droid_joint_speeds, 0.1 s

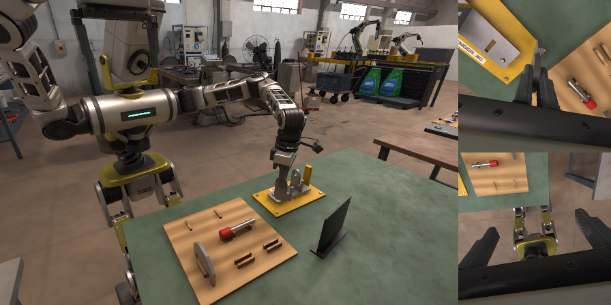R joints 153 10 -120 55 -32 115 -138, 391 -98 491, 0 0 -100, 0 -100 0, 110. L joints 112 43 -119 79 108 -80 57, 522 281 129, 0 0 -100, 43 -90 0, 8. Torso joints 390. Base. Camera 891 -241 534, -70 57 -44, 63 78 2

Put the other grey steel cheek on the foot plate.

[0.00, -0.01, 0.00, 0.00, 0.00, 0.00, 0.00, 0.00, 0.07, 0.33, -0.05, 0.24, -0.12, -0.01, -0.67, 1.00, 0.001, 0.000, 0.000, 0.00]
